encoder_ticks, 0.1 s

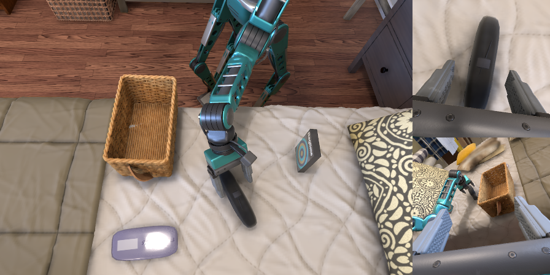R joints 19 32 -8 120 -91 68 -12, 435 -94 1041, 30 91 -28, 84 -39 -38, 94. L joints 28 5 35 75 142 79 48, 458 542 771, 5 54 -84, 99 -10 -1, 76. Torso joints 197. Camera 647 662 1443, -27 -36 -89, -83 55 3
2269,2412,1955,3413,1016,2822,1909,94,2372,2101,2447,2904,3669,2948,2598,76,197

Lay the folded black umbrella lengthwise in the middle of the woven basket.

2268,2412,1955,3413,1017,2822,1909,94,2373,2122,2459,2837,3683,2888,2607,76,197
